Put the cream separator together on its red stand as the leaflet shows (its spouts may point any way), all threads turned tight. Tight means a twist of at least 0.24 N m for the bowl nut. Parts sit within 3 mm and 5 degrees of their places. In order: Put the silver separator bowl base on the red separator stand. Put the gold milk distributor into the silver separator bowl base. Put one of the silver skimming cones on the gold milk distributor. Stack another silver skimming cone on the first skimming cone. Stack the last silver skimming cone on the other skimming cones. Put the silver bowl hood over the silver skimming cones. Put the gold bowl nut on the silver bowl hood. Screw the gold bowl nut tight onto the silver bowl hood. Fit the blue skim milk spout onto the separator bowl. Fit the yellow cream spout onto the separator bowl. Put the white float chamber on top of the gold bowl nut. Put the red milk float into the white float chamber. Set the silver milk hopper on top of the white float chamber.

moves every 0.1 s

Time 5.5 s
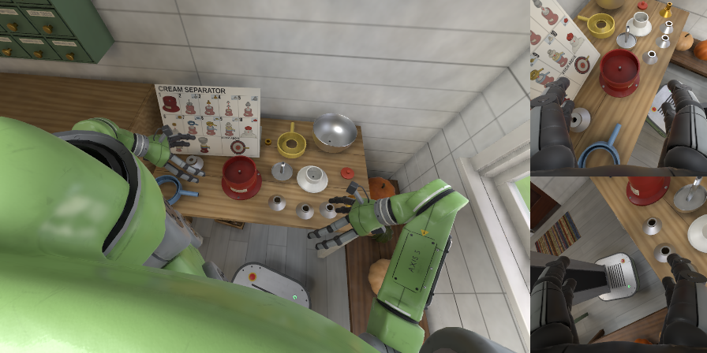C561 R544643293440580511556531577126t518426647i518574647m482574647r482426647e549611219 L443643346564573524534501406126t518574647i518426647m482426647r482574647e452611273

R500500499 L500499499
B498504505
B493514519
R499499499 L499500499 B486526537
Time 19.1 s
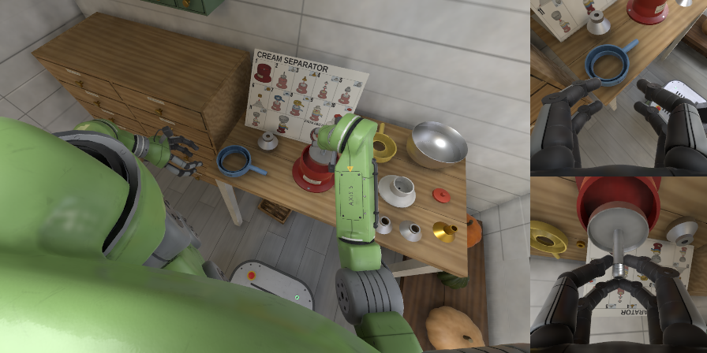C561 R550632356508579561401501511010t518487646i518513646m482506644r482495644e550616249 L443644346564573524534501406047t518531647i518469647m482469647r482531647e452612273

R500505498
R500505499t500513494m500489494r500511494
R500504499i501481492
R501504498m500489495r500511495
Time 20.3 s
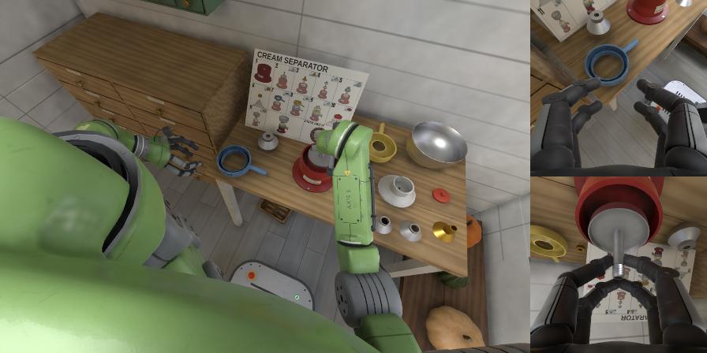C561 R550636357508579561401502511010t518487646i518513646m482506644r482494644e550618248 L443644346564573524534501406047t518531647i518469647m482469647r482531647e452612273

R500499499
hold
hold
R500499498500505500500t500513494i500481492m500489495r500511495
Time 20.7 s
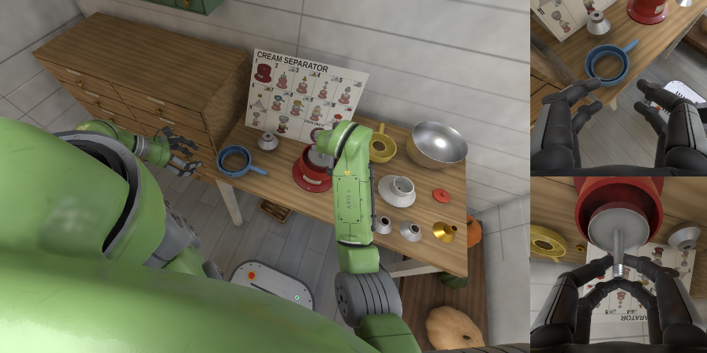C561 R550636356508579561401502511010t518487646i518513646m482506644r482494644e550618248 L443643346564573524534501406047t518531647i518469647m482469647r482531647e452612273

R501499498500510500500
R501499499500515500500
R500499499500518500500
R500499499500519500500
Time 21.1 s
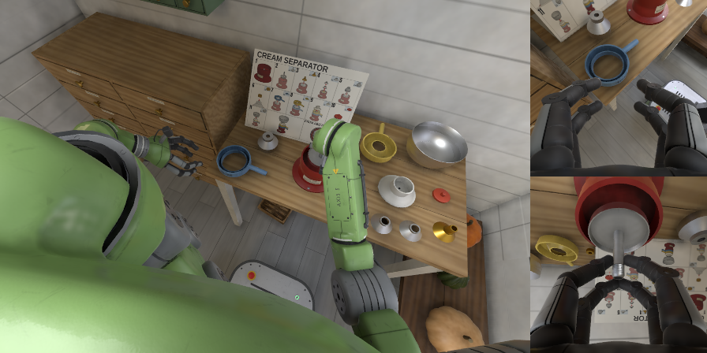C561 R551637356520579558405502531010t518487646i518513646m482506644r482494644e548617250 L443644346564573524534501406047t518531647i518469647m482469647r482531647e452612273

R501499498500519500500
R501498498500517500500
R500498498500513500500
R500498499500507500500
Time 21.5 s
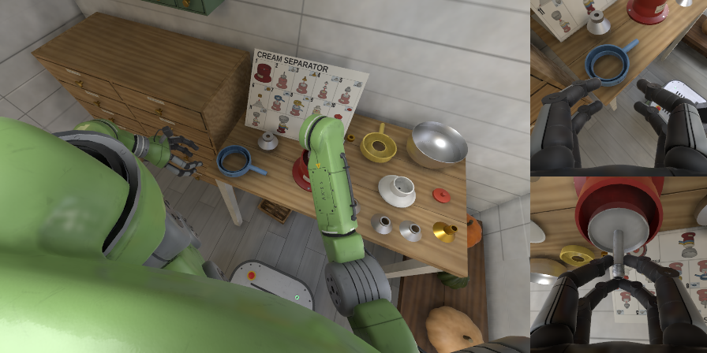C561 R551637356533579552415502552010t518487646i518513646m482506644r482494644e545616253 L443644346564573524534501406047t518531647i518469647m482469647r482531647e452612273

hold
Ri500482492m500490495r500510495
hold
R500499498
R500501498
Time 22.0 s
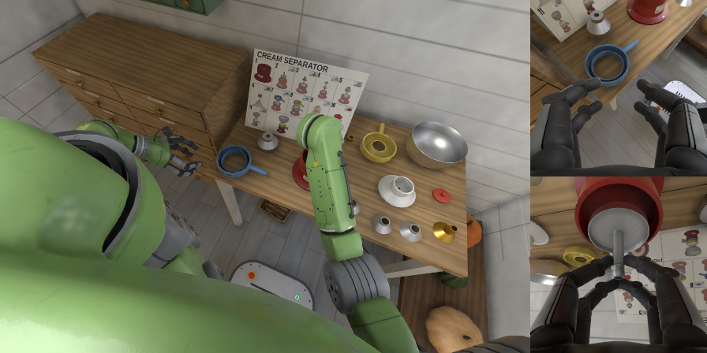C561 R551637356534579551416502554010t518487646i518514646m482506644r482494644e545616254 L443644346564573524534501406047t518531647i518469647m482469647r482531647e452612273

R500503499
R500504499
R501504498
R501504498
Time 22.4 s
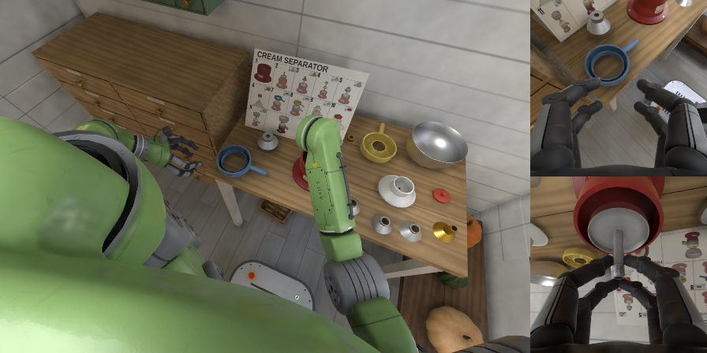C561 R551639356534579551416502554010t518487646i518514646m482506644r482494644e545616253 L443644346564573524534501406047t518531647i518469647m482469647r482531647e452612273

R500503499
R500501499
hold
hold
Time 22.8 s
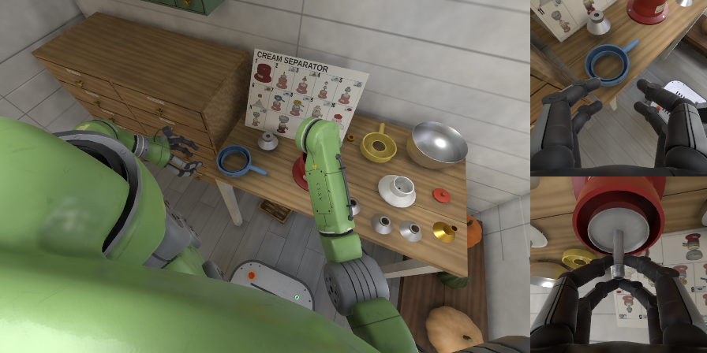C561 R551640356534579551416502554010t518487646i518514646m482506644r482494644e545617253 L443644346564573524534501406047t518531647i518469647m482469647r482531647e452612273

hold
Rt500506498i500491497m500495498r500505498
Rt500501500i500499500m500499500r500501500
Rt500499500i500501500m500501500r500499500
Rt500499500i500502500m500502500r500498500
Rt500498499i500502499m500502499r500498499
Rt500497500i500502500m500503500r500497500
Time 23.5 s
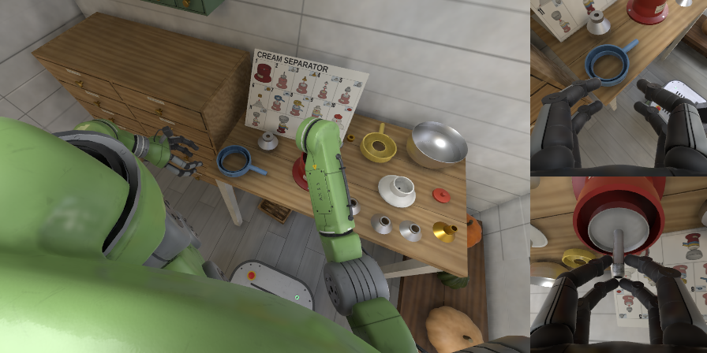C561 R551640356534579551416502554015t518485647i518516647m482508644r482492644e545617253 L443644346564573524534501406047t518531647i518469647m482469647r482531647e452612273

Rt500492499i500508499m500511501r500488501
Rt500487500i500513500m500518502r500482502
R501500499i500511500m500517502r500483502
Rm500512501r500488501
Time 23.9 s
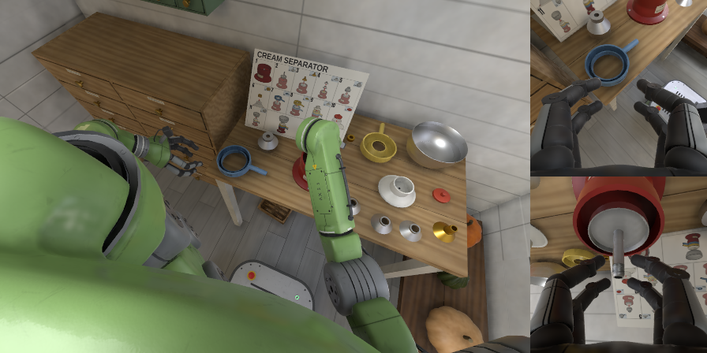C561 R551640356534579551416502554037t518473646i518526646m482522646r482477646e545617253 L443644346564573524534501406047t518531647i518469647m482469647r482531647e452612273

Rm500506501r500494501
hold
R499494497
R497484494m500501500r500499500
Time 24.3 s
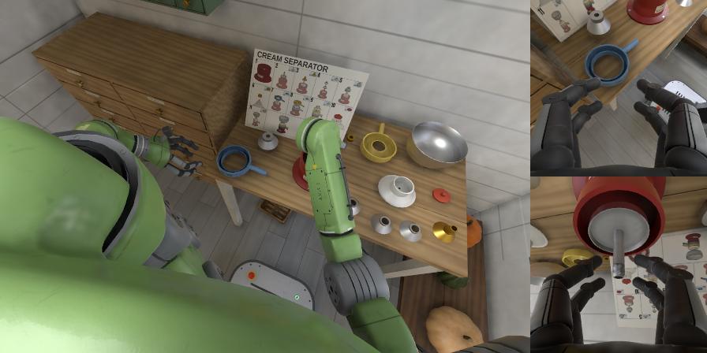C561 R551639356534579551416502554041t518471646i518528647m482528647r482472647e545617253 L443644346564573524534501406047t518531647i518469647m482469647r482531647e452612273

R499477490500501500500
R504477487500503500500
R514482483500506500500
R528489478500509500500
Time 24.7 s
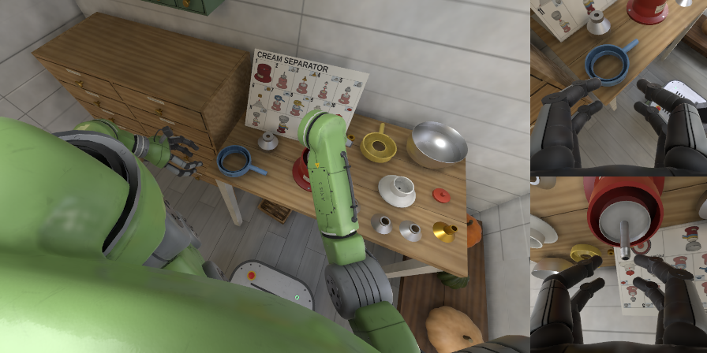C561 R553631351536579550418502557041t518471646i518529647m482529646r482471646e545614252 L443644346564573524534501406047t518531647i518469647m482469647r482531647e452612273

R539495473500512500500
R545501471500514500500e510502482
R548505470500516499500e510502482
R549507471500517499500e509503485
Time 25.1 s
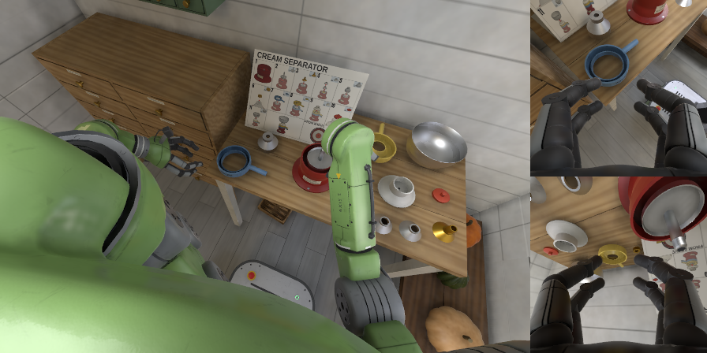C561 R570631340544579543430501571041t518471646i518529647m482529646r482471646e549616244 L443644346564573524534501406047t518531647i518469647m482469647r482531647e452612273

R549509471500519500500e508504488
R549510472500519500500e507504491
R549510472500520499500e506504493
R548512473500520499500e506503495
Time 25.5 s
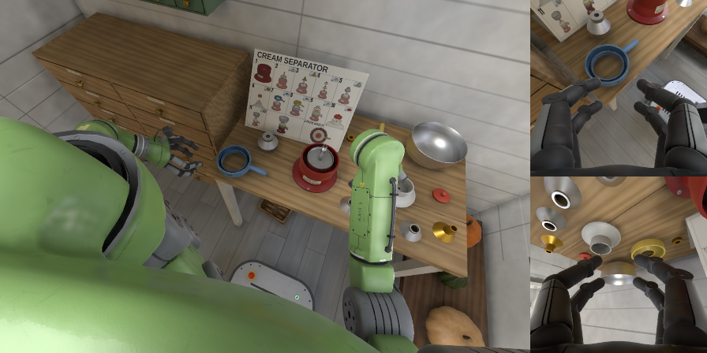C561 R591634328554579530451501587041t518471646i518529647m482529646r482471646e552617240 L443644346564573524534501406047t518531647i518469647m482469647r482531647e452612273

R548513473500520500500e506502497
R548514473500520500500
R548514473500520500500
R548515474500520499500
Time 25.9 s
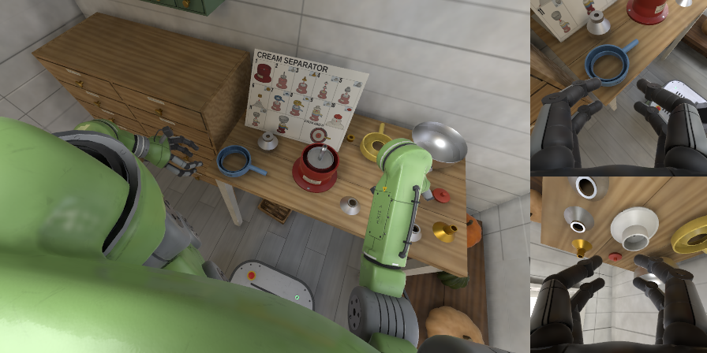C561 R611640317560579514477500597041t518471646i518529647m482529646r482471646e555619239 L443644346564573524534501406047t518531647i518469647m482469647r482531647e452612273

R548516475500519499500
R548518475500518500500
R548518475500517500500
R547520475500516499500
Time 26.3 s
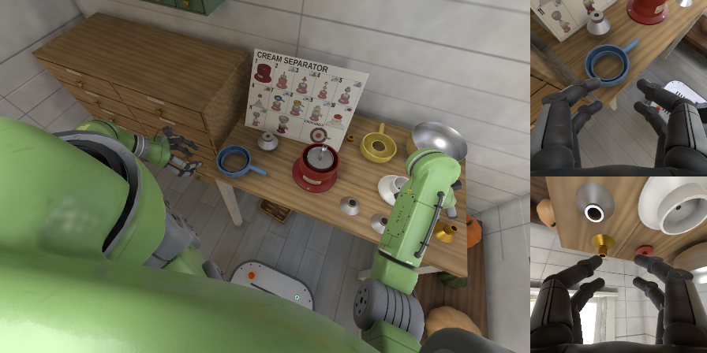C561 R631647306561579498504500600041t518471646i518529647m482529646r482471646e560621242 L443644346564573524534501406047t518531647i518469647m482469647r482531647e452612273

R543520478500514499500
R536519481500511499500
R528518486500508500500e510501504
R520517490501506500500e508501503
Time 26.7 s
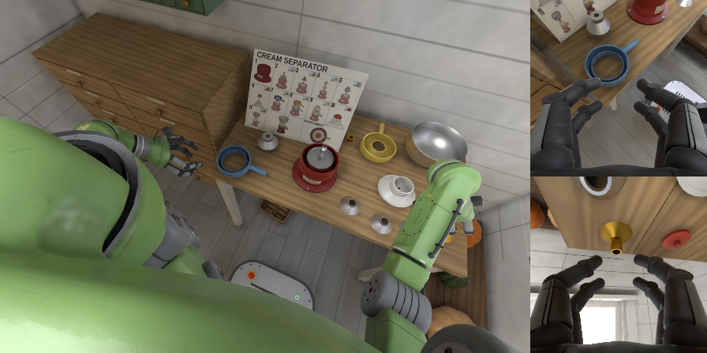C561 R646656298560579487520501598041t518471646i518529647m482529646r482471646e565622244 L443644346564573524534501406047t518531647i518469647m482469647r482531647e452612273

R513513494501504499500e505501502
hold
hold
R499499499500500500500
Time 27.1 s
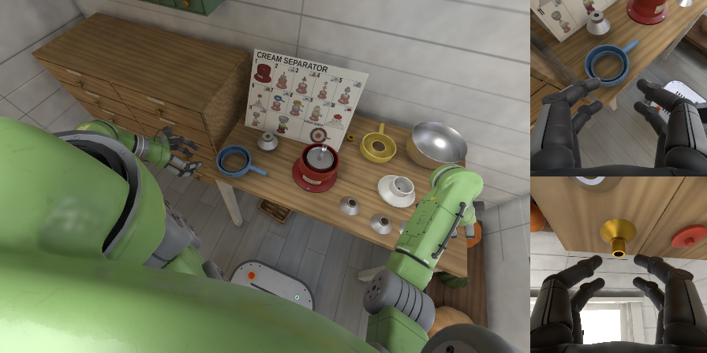C561 R649659297560579485524500597041t518471646i518529647m482529646r482471646e566623245 L443644346564573524534501406047t518531647i518469647m482469647r482531647e452612273

hold
hold
R506507498
R511514497
R513517496
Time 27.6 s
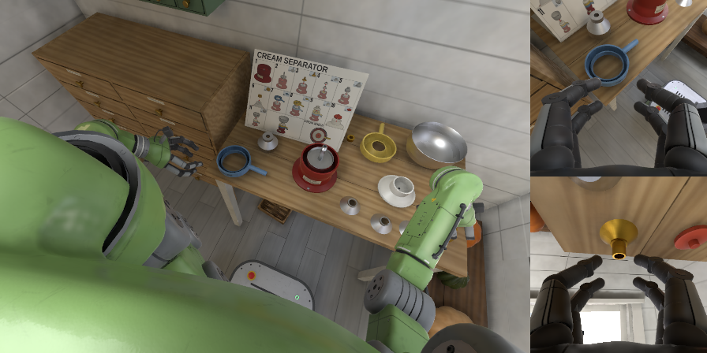C561 R652662296560579485524500597041t518471646i518529647m482529646r482471646e567623245 L443644346564573524534501406047t518531647i518469647m482469647r482531647e452612273

R512516496
R511514497
R509512497
R505507498
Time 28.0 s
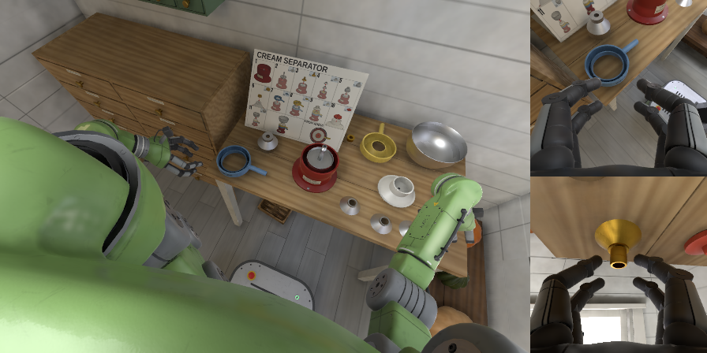C561 R656668295560579485524500597041t518471646i518529647m482529646r482471646e569625246 L443644346564573524534501406047t518531647i518469647m482469647r482531647e452612273

hold
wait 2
R500499499
Rt500502500i500497500m500497500r500503500
Rt500508500i500492500m500492500r500508500
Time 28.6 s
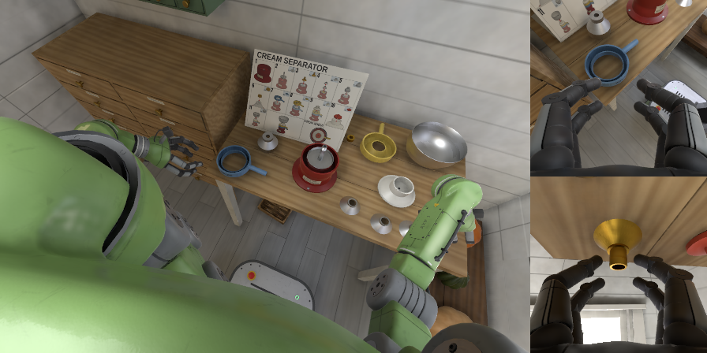C561 R657669295560579485524500597039t518472646i518528647m482528646r482472646e569625246 L443644346564573524534501406047t518531647i518469647m482469647r482531647e452612273

Rt500512500i500488500m500488500r500512500
Rt500512500i500488500m500488500r500512500
Rt500502499i500496499m500496499r500504499
Rt500507497i500489496m500490496r500510496
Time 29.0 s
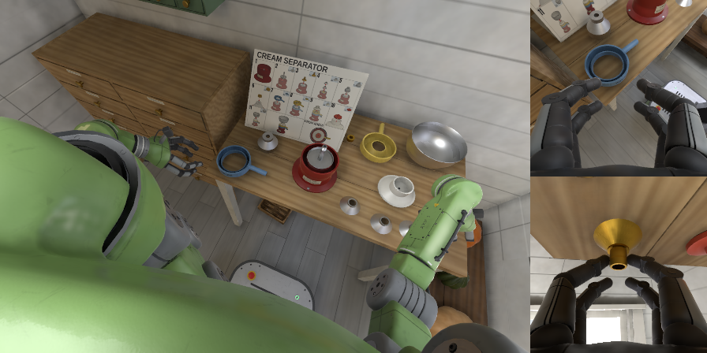C561 R657669295560579485524500597021t518481646i518519647m482517646r482483646e569625246 L443644346564573524534501406047t518531647i518469647m482469647r482531647e452612273

R500500499t500513494i500481491m500483492r500517492
Rt500517493i500476489m500478490r500522490
R500498499i500478490m500485493r500515493
R499491500t500516494i500477491m500489496r500511496
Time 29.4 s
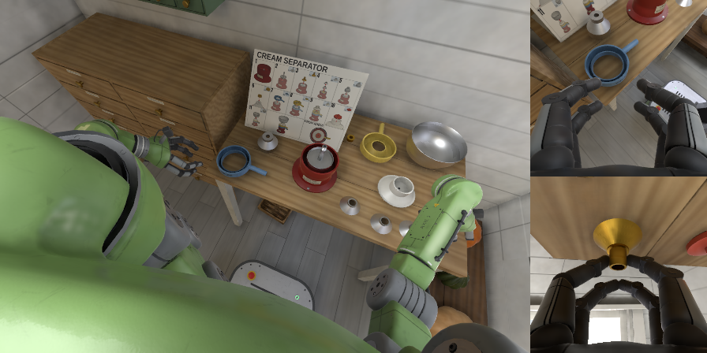C561 R657669295560579485524500597017t518483645i518517645m482506641r482494641e569625246 L443644346564573524534501406047t518531647i518469647m482469647r482531647e452612273

R496483501500499500500
R487480506500496501500i500477490
R478479511499492503500m500489495r500511495
R468477517499489504500
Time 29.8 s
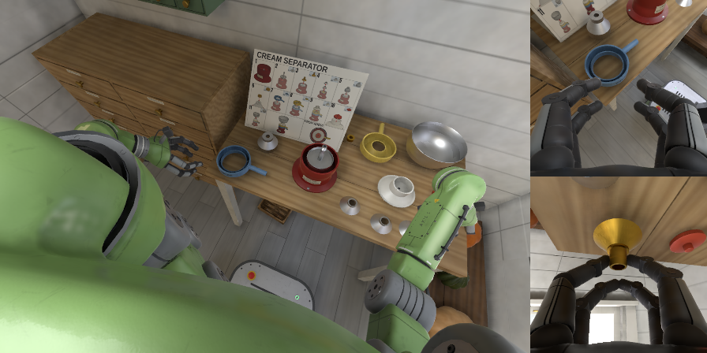C561 R650661299559580489516501599017t518483646i518517646m482505642r482494642e567623245 L443644346564573524534501406047t518531647i518469647m482469647r482531647e452612273

R462475521499486504500
R458476523499483505500
R458477523499481505500
R459478522500481505500
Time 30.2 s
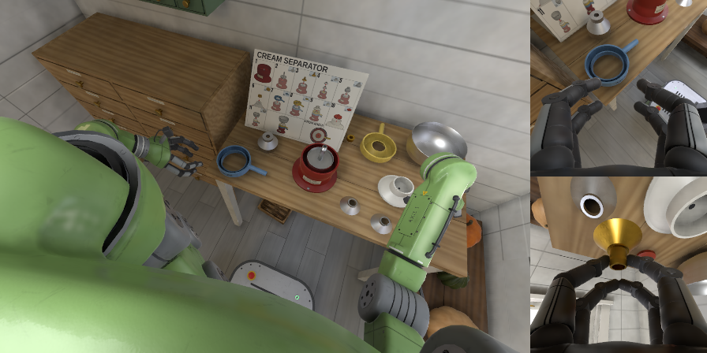C561 R633651309555584503491503600017t518483646i518517646m482505642r482494642e562621243 L443644346564573524534501406047t518531647i518469647m482469647r482531647e452612273

R461479521500481504500
R463481520500481504500
R464482520500481504500
R464482520500480503500
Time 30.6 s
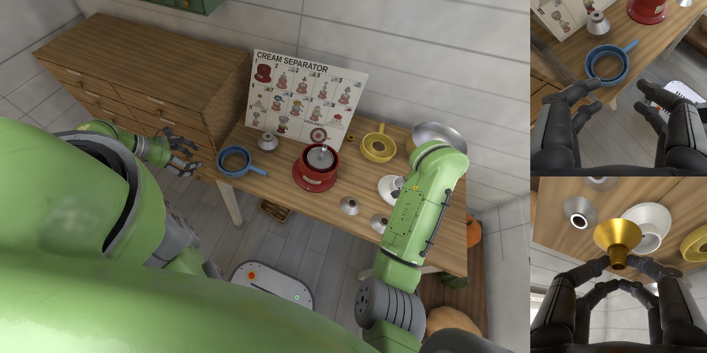C561 R617643318548586517465502594017t518483646i518517646m482505642r482494642e559619242 L443644346564573524534501406047t518531647i518469647m482469647r482531647e452612273

R465483519500480503500
R465483518501480502500
R466483518501481502500
R466483519501481501500
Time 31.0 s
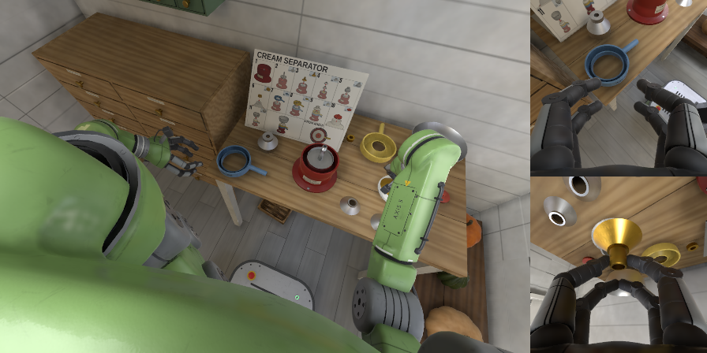C561 R603636326540587530440500580017t518483646i518517646m482505642r482494642e557617242 L443644346564573524534501406047t518531647i518469647m482469647r482531647e452612273

R466484519502481501500
R465484519502480500500
R464484519502480500500
R463485520503481500500
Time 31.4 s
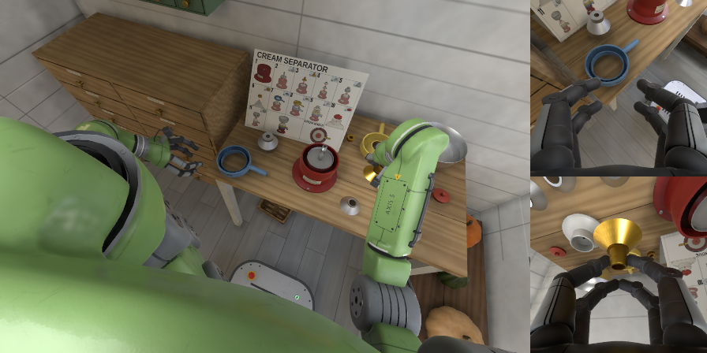C561 R587630335530586542420499560017t518483646i518517646m482505642r482494642e555615244 L443644346564573524534501406047t518531647i518469647m482469647r482531647e452612273

R463485520504481500500
R461485521504480499500
R460484522504481499500
R457485523504481498500
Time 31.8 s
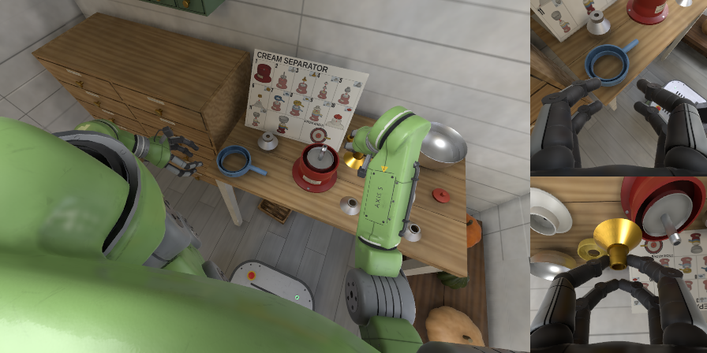C561 R570624345519583553407498536017t518483646i518517646m482505642r482494642e554614247 L443644346564573524534501406047t518531647i518469647m482469647r482531647e452612273

R456486524504482498500
R459490523504484498500
R464494520504487499500
R473501514503491499500
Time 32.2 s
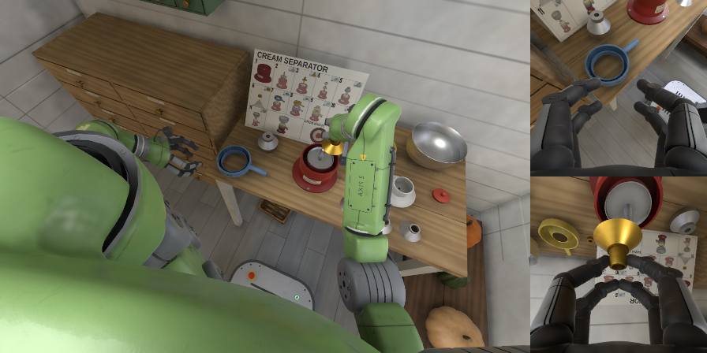C561 R554621355509580559401500515017t518483646i518517646m482505642r482494642e551613253 L443644346564573524534501406047t518531647i518469647m482469647r482531647e452612273

R482506509503494500500
R492506504502497500500
hold
hold
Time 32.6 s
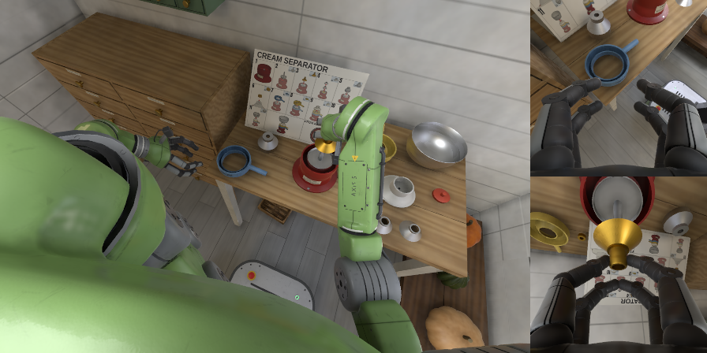C561 R550622357507579561401500512017t518483646i518517646m482505642r482494642e549615254 L443644346564573524534501406047t518531647i518469647m482469647r482531647e452612273

hold
hold
R500507498
R500515498
R500523498
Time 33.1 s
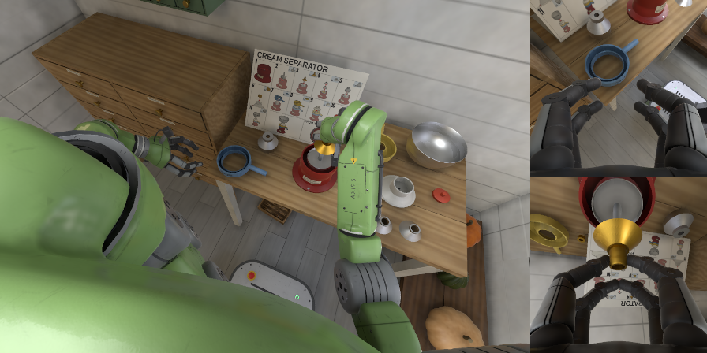C561 R550625357507579561401500512017t518483646i518517646m482505642r482494642e550616253 L443644346564573524534501406047t518531647i518469647m482469647r482531647e452612273

R501527499
R501528499
R501526499
R500522498
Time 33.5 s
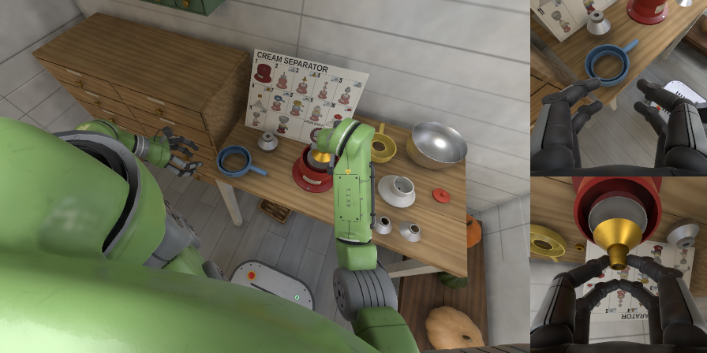C561 R550637357507579561401500512017t518483646i518517646m482505642r482494642e550621249 L443644346564573524534501406047t518531647i518469647m482469647r482531647e452612273

R500516498
R500512498
R501510499
R501507499
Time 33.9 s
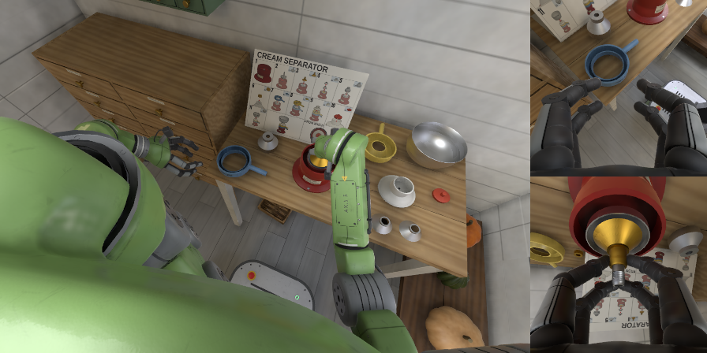C561 R550643357507579561401500512017t518483646i518517646m482505642r482494642e550623247 L443644346564573524534501406047t518531647i518469647m482469647r482531647e452612273

hold
hold
Rt500512495i500482493m500492496r500508496 L512495499502502501500
Rt500504499i500494498m500497499r500503499 L526490500505505502500
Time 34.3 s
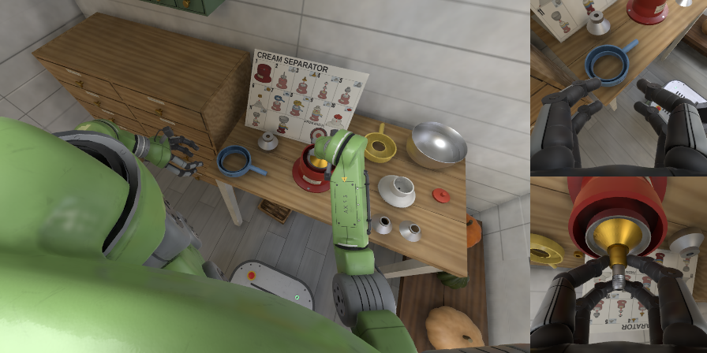C561 R550644357507579561401500512017t518483646i518517646m482506642r482494642e550623247 L445643346564573524534502406047t518531647i518469647m482469647r482531647e453612272

Rt500499500i500501500m500501500r500499500 L537484505507509503500
Rt500499500i500501500m500501500r500499500 L542480512509511503500
R500500499t500498500i500501500m500502500r500498500 L544477520511513504500
Rt500498500i500502500m500502500r500498500 L544476526512514504500
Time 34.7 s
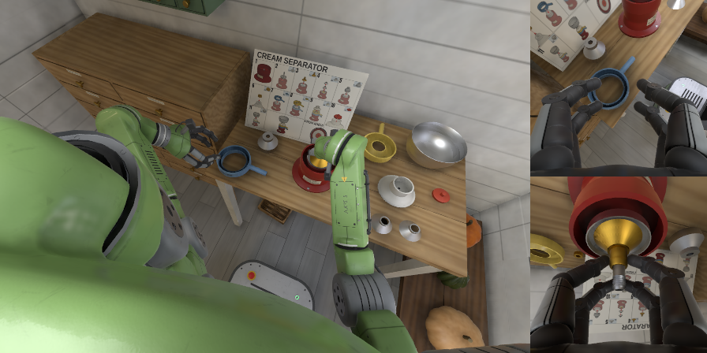C561 R550644357507579561401500512022t518481646i518519646m482507643r482492643e550623247 L461636351563574524519515403047t518531647i518469647m482469647r482531647e456613272

Rt500494500i500505500m500508501r500492501e500499500 L542475529513515505500e498505523
Rt500489500i500511500m500518503r500482503 L541475531513516505500
Rt500489500i500511500m500520503r500480503 L541474532514516505500
R500497498t500493500m500516502r500484502 L541473532515517505500
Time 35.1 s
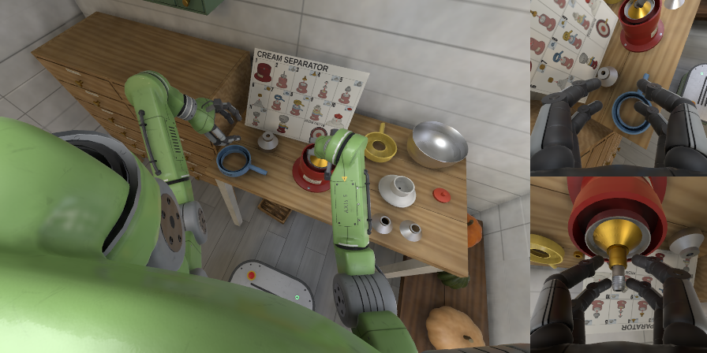C561 R550643357507579561401500512040t518471646i518527647m482521645r482478645e550623247 L478625364563574522495533406047t518531647i518469647m482469647r482531647e456613283

R500488495m500510501r500491501 L541475532516518506500
R501478492m500505501r500495501 L541475532516519506500
R504472489500501500500 L542475531517519506500
R510470487500504500500 L542476530517519506500
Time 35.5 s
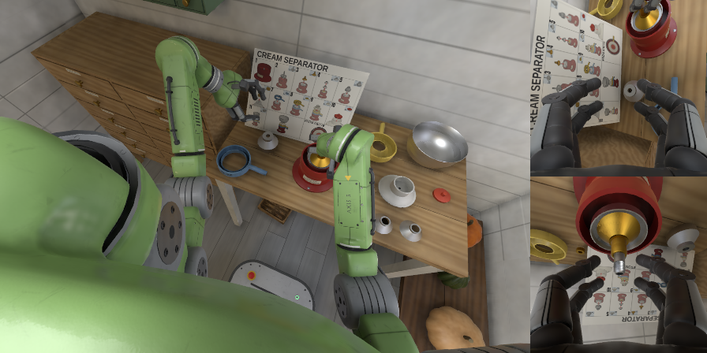C561 R551636354508579561401500512046t518469646i518531646m482531646r482469646e550621246 L495616377562575522467550420047t518531647i518469647m482469647r482531647e459609298

R524472487500506500500 L544477529517519506500
R538478487500509500500 L546477527518520506500
R548485488501511500500 L549479523518521507500
R553491488501512500500 L551482517518521507500
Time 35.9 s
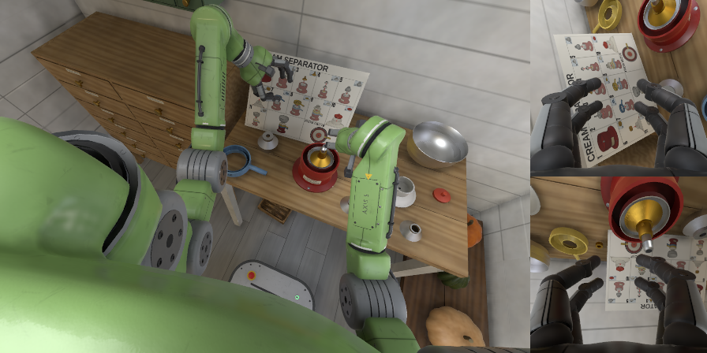C561 R564627349514578561403500523046t518469646i518531646m482531647r482469647e552618245 L514607389562576521442562447047t518531647i518469647m482469647r482531647e467603312

R555493489501513499500 L554486508518521506500
R555495489500513499500 L554492497518520506500
R554496488501513499500 L551500483518521507500
R554496488501513499500 L546507471518521507500
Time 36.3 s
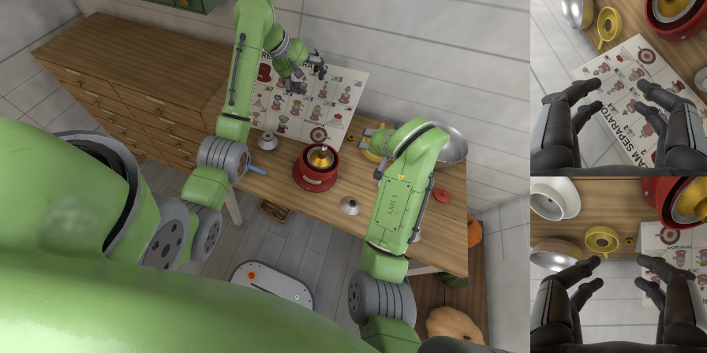C561 R587625345525577558409500540046t518469646i518531646m482531647r482469647e556618245 L536604388561577521425564484047t518531647i518469647m482469647r482531647e478602316

R549496488501511499500 L539514462517521506500
R543496489500509499500 L533517457517521506500
R533497491500506499500 L527521455516521506500
R524497493500504499500 L523523453516521507500
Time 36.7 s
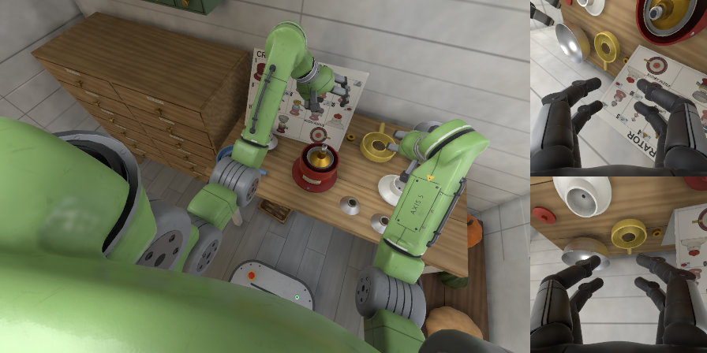C561 R606623341533577555414500552046t518469646i518531646m482531647r482469647e560618247 L551611372560577522420556523047t518531647i518469647m482469647r482531647e483611305

R512497496 L520525453515520506500
R503498498500501500500 L518526453515520506500
R499499499 L517528453514520506500
L516529453514519506500
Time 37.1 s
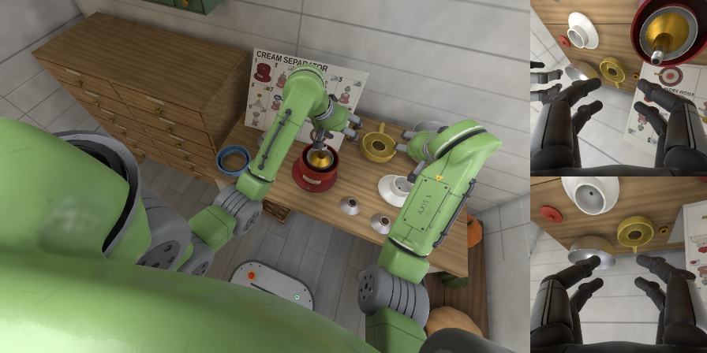C561 R609623340534577554415500553046t518469646i518531646m482531647r482469647e561617247 L559622352559577522427540556047t518531647i518469647m482469647r482531647e483622291

L514531454513518506500
L514532455512518506500
L514534456512517505500
L513535458512516504500
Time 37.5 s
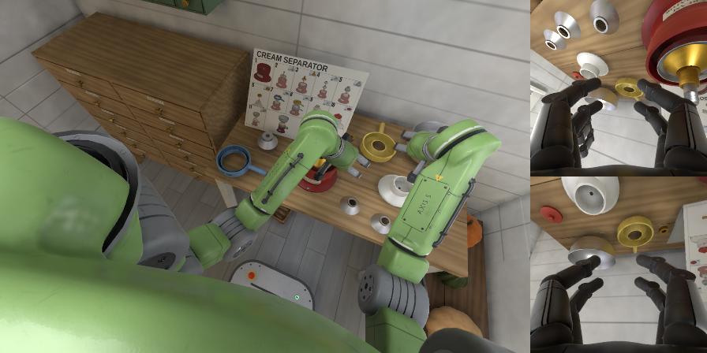C561 R609623340534577554415500553046t518469646i518531646m482531647r482469647e561618247 L565636334558578522442521579047t518531647i518469647m482469647r482531647e479630279

L513537462511515504500
L513537468509514504500
L512535476507511503500
L510532483506509503500
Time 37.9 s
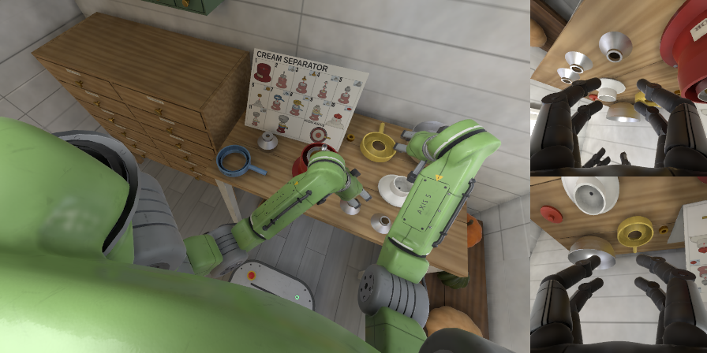C561 R609623340534577554415500553046t518469646i518531646m482531647r482469647e561618248 L571651320558579522458506591047t518531647i518469647m482469647r482531647e475635272

L508528490505507502500
L506522496504505501500
L503512499
hold
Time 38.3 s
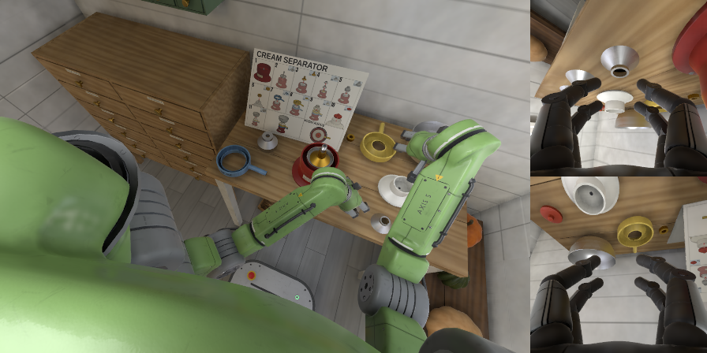C561 R609623340534577554415500553046t518469646i518531646m482531647r482469647e561618248 L574661318557579522465500594047t518531647i518469647m482469647r482531647e473637270

hold
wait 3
R498500500 L499500499
hold
hold
